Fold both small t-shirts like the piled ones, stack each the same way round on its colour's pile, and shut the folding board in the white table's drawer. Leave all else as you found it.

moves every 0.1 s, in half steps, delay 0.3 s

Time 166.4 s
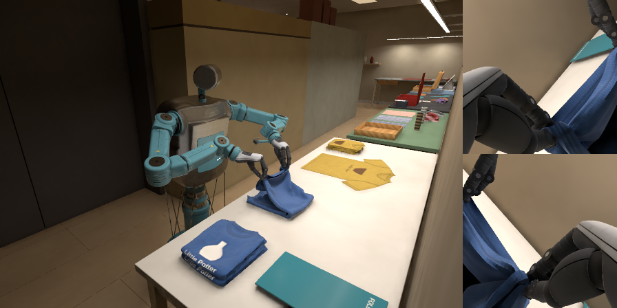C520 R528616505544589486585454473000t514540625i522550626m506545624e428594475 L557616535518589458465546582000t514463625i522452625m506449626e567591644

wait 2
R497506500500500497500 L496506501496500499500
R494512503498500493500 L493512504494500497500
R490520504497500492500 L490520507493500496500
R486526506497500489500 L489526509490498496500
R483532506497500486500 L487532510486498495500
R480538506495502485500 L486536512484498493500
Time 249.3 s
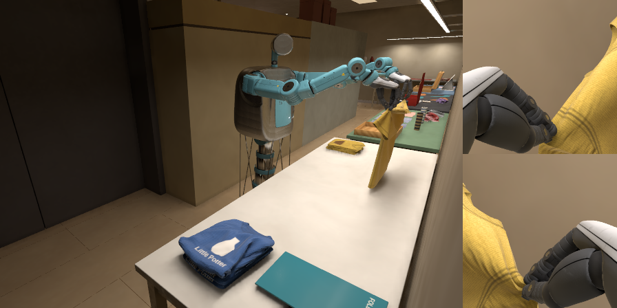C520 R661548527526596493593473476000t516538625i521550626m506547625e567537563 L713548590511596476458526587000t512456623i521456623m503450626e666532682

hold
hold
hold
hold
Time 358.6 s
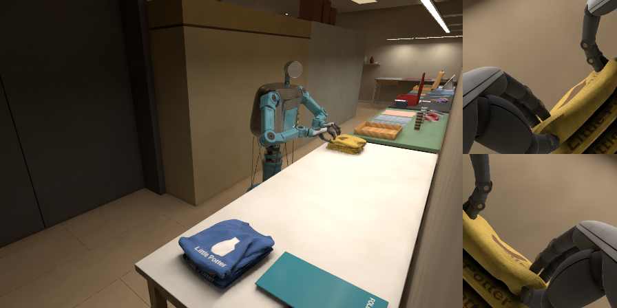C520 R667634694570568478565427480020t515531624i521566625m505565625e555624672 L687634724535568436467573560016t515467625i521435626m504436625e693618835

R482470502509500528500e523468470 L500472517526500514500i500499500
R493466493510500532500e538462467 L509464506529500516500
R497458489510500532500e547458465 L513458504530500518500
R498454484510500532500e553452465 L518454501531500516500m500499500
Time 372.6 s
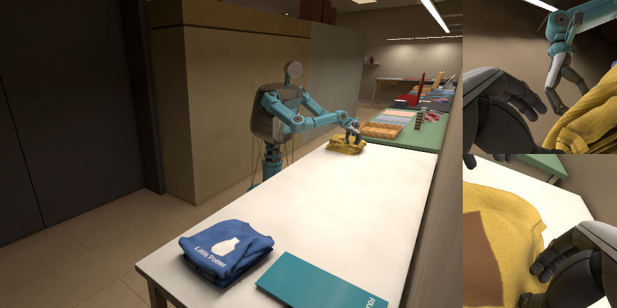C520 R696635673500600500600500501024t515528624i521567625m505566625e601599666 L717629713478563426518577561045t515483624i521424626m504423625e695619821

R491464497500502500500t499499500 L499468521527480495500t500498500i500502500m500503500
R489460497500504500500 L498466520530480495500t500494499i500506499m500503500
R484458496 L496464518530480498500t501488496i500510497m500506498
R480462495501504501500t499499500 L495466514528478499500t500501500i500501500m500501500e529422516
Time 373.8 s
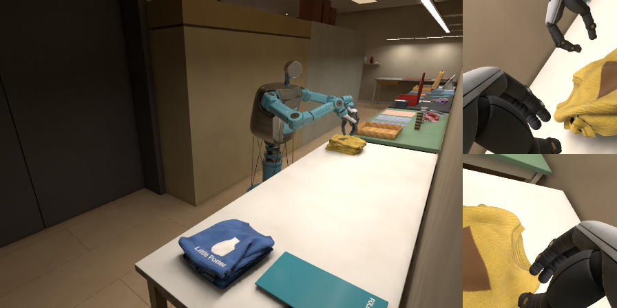C520 R684615671497600500599503489024t515527624i521566625m505566625e594591660 L715613722501596471484528595023t515472625i521434625m504434625e711587828

R462468494501510504500 L490476496530478507500
R465472494501510504500 L490478496526482505500
R470476496501508504500 L491482497521484504500
R477482498500506503500 L496486499517488503500
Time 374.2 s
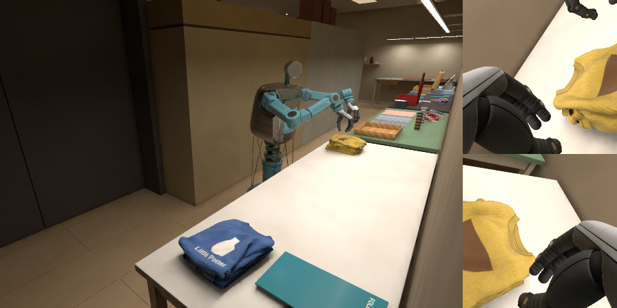C520 R675609670493600501598507481024t515527624i521566625m505566625e590588657 L713607721499600493468506595023t515472625i521434626m504434625e713580816

R484486499500504503500 L497490497511492503500
L499494499507496501500
R499498499
hold
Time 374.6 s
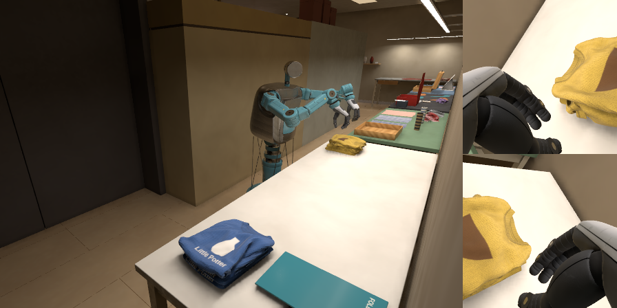C520 R669604669491600502597510476024t515527624i521566625m505566625e588586655 L711604721496600508458492590023t515472625i521434626m504434625e713576808

hold
R500510497501504499500t500494500i500506500m500506500 L503510497497496503500
R501520493504508496500t500488500i500512500m500512500 L506520494494492503500
R503530489506514491500t500484500i500516500m500516500 L510530493490488504500
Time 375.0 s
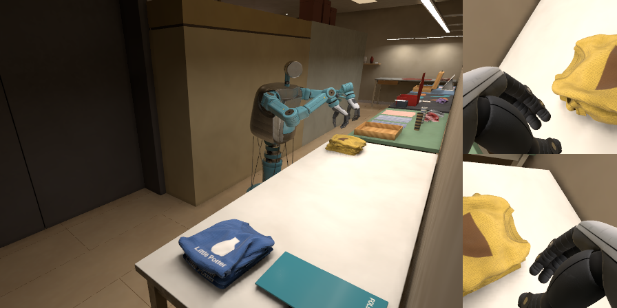C520 R668603669490599503596510475025t515527624i521567625m505567625e588586655 L711603721496599509457490589023t515472625i521434626m504434625e713575807

R501538484508518489500t500482500i500517500m500518500 L513540490487484504500
R501548482510522487500i500512500 L515548487485478507500e497528517
R502556480511524486500 L517554486483474509500
R504558484511526486500 L515556487483474509500
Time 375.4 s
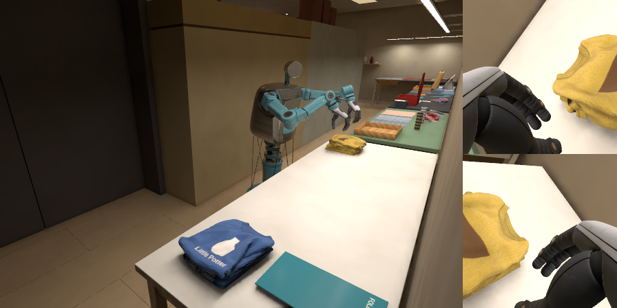C520 R669609667496600507594506467056t515512624i521583625m504583625e584591655 L713609720492600503449494586023t515472625i521434626m504434625e712580809

R504560487511528486500e469536506 L512554487485474507500
R506560494511528488500 L508554486487474507500
R507562501511528491500 L504556484490474507500
R509560506510528493500 L501552487490474507500
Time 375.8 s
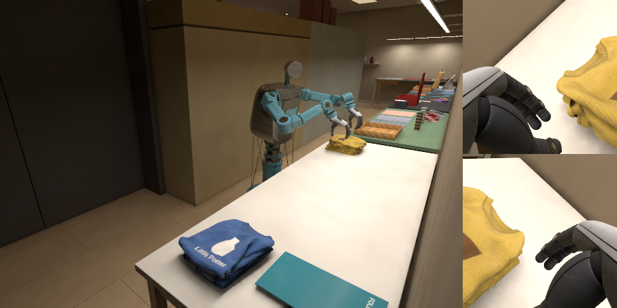C520 R670621664509598515586500449070t515505624i521589625m504590625e577599656 L716621716486598489434499575023t515472625i521434626m504434625e711587812

R507556507507526493500 L500546489490476507500
R507552507504516496500 L498538490494484506500
R506548506 L496532490499494501500
R504542504 L494524492
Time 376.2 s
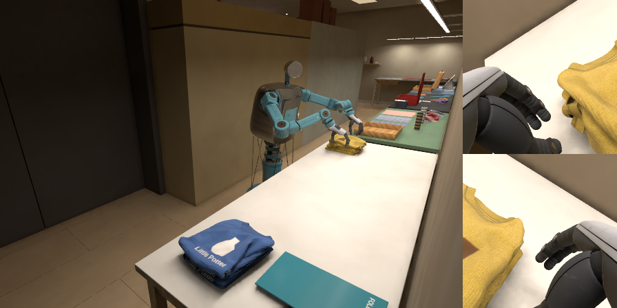C520 R672634665518596520574500433070t515504624i521589625m504590625e575607660 L716632713484596479421500561023t515472625i521434626m504434625e709595811

R503532503 L494518494
R503522503 L496512496
R501516501 L499508496
hold
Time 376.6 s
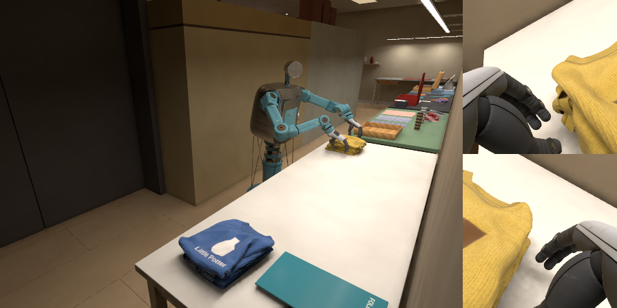C520 R673643666519596520573500431070t515504624i521589625m504590625e574611662 L715637711484596478419500559023t515472625i521434626m504434625e708598810

R500502500 L500502500
hold
hold
R501500501
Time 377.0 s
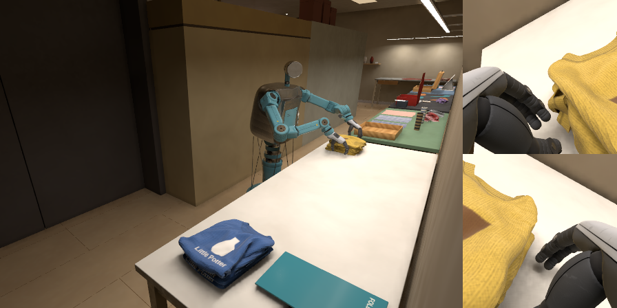C520 R673645666519596520573500431070t515504624i521589625m504590625e574612663 L715638710484596478420500559023t515472625i521434626m504434625e707599809

R503500506
R504500507 L500498500
R506500508
R509500511 L499498499
R512500514 L499498499
R512500514 L499496499
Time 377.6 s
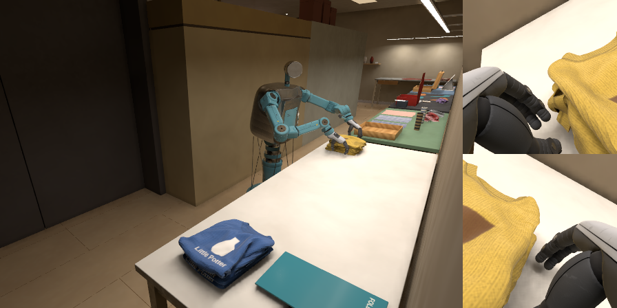C520 R674645667519596520573500431070t515504624i521589625m504590625e576612663 L715638710484596478419500559023t515472625i521434626m504434625e707599809

R512500514
R512500514 L499498499
R512500514i501500500 L499498499
R510500513e511496500
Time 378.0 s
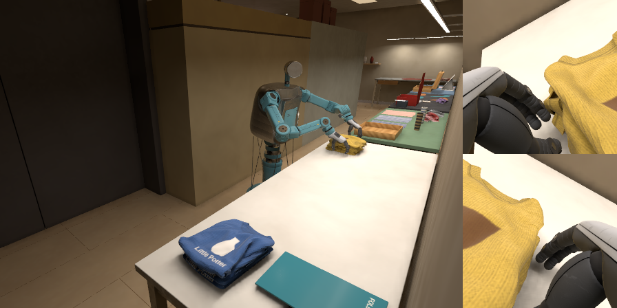C520 R676645670519596520573500431070t515504624i521589625m504590625e578613665 L715638710484596478420500559023t515472625i521434626m504434625e707598809

R507500510 L499498499
R506500508
R506500506
hold
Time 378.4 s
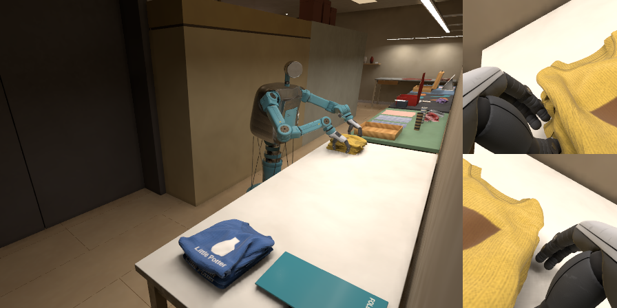C520 R679645673519596520573500431070t515504624i521589625m504590625e581613665 L714637710484596478419500559023t515472625i521434626m504434625e707598809

hold
hold
R496498496t501506500i500494500m500494500 L504496504e504490504
R491496489t501512500i500488500m500489500 L509494511
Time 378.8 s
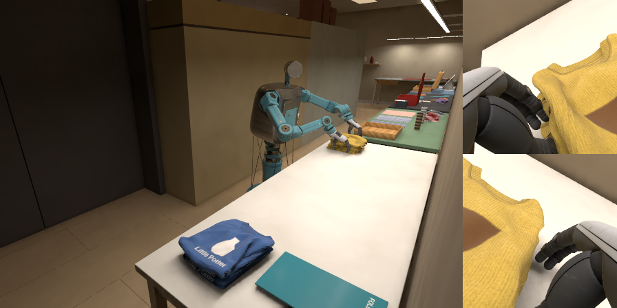C520 R679645673519596520573500431070t515504624i521589625m504590625e581613665 L714637710484596478420500559023t515472625i521434626m504434625e707598809

R484490482t500512500i500488500m500488500 L514488517
R480482478t500512500i500488500m500488500 L516482521
R480464481496492504500t500510500i500493500m500489500 L512468522504506499500
R484446488494484509500t500508500i500495500m500495500 L506458523510514496500
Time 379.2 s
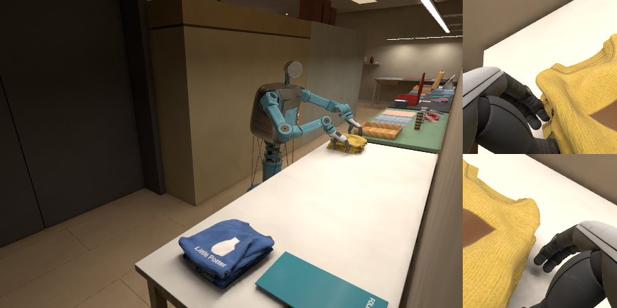C520 R678644671519596520573500431051t515514624i521579625m505580625e579612664 L716636712484596478419500559023t515472625i521434626m504434625e708597811

R490432493493480510500t500502500i500496500m500496500 L502450518513518493500
R491426497492480511500t500499500i499500500m499500500 L499446516513520493500
R492420500490480513500t501509498i500493499m500495499 L495440514514520494500
R492416503490478513500t500501500i500499500m500499500 L492434514514520494500
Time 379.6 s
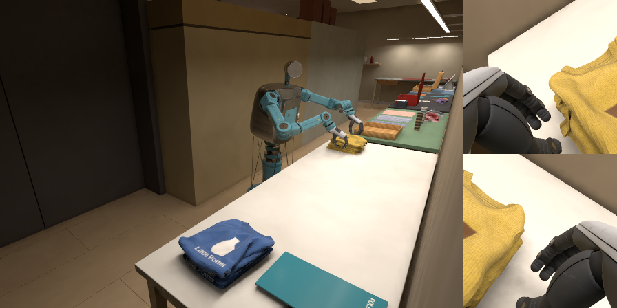C520 R674633668513598518579501438033t515523624i521571625m505571625e579606660 L718627717485598484425499566023t515472625i521434626m504434625e710591813

R492414509490476513500t500506499i500496499m500498499 L486428512515522493500
R493414513490476513500t499497501i500502501m500501501 L480426509515524493500e508448483
R496420513490478513500e534442494 L479432507514522494500
R497432511492480511500 L482440507514520494500
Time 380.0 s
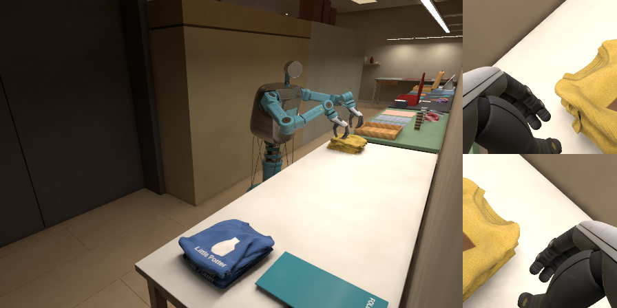C520 R671616669501599512588505452027t516526624i521568625m504568625e584596657 L716614720489599497436496576023t515472625i521434626m504434625e712583811

R496446510493484510500 L487452504510516496500
R497462506496490507500 L492466503506510497500
R500480503497494503500 L496482501504506499500
hold
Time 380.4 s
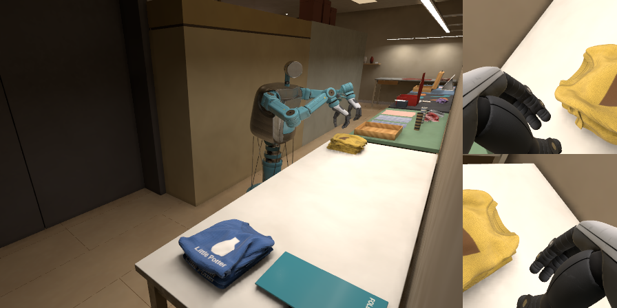C520 R670601671492600505593510465030t515524624i521569626m504569626e591585656 L712600722494600507447491585023t515472625i521434626m504434625e713574808

hold
hold
B500499500
B500496500
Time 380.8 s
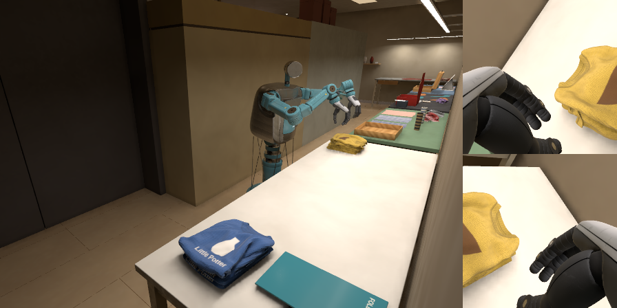C520 R670598671490599503594510467030t515524624i521569626m504569626e592583656 L712598722495599509450489586023t515472625i521434626m504434625e713572807

R499500499 B500493500
B499490500
B499486500
B499482500
B499478500
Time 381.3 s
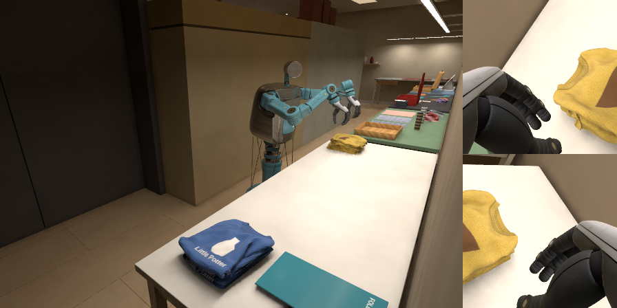C520 R668598669490599503594510467030t515524624i521569626m504569626e590583654 L710598720495599509450489586023t515472625i521434626m504434625e711572805

B499475500
B499472500
B499468500
B499465500
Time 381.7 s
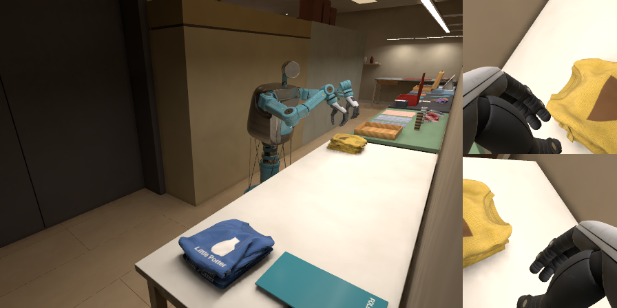C520 R661598661490599503594510467030t515524624i521569626m504569626e584583647 L703598712495599509450489586023t515472625i521434626m504434625e705572798

B498462500
B498459500
B498456500
B498453500
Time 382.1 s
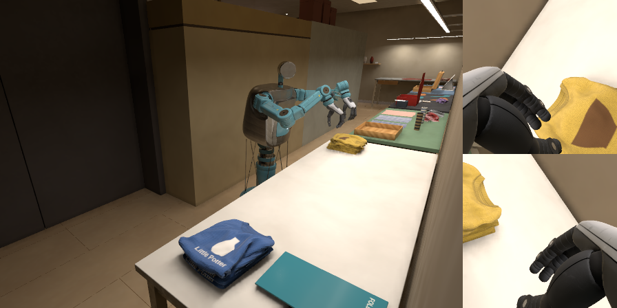C520 R652598651490599503594510467030t515524624i521569626m504569626e573583636 L694598702495599509450489586023t515472625i521434626m504434625e694572786

B498450500
B498448500
B498446500
B497443500
